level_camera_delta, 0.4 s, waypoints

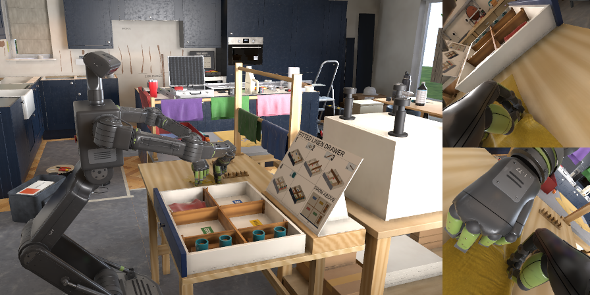R -15 703 1815, 0 100 1, -31 -1 95, 0, tips 16 32 123, 23 44 124, 6 44 122, -10 40 64, -21 39 58. L -114 704 1784, 1 100 -2, -32 3 95, 0, tips 17 -51 118, 24 -54 124, 5 -47 120, -10 -43 56, -22 -42 51. Base. Camera 717, 0 28 96, 100 0 0

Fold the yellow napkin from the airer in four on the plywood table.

R499506500500501500500t503532487i495487493m498487494r500500495l500500497 L498505502501499500500t498509506i499501501m501499505r500502510l501503509 B500500500
